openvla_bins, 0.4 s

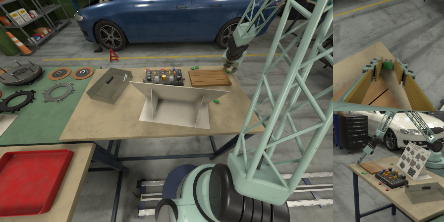R 523 -343 922, 40 7 91, 76 53 -37, 41. Camera 583, 0 -58 -82

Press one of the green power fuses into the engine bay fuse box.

128 127 128 128 128 128 34
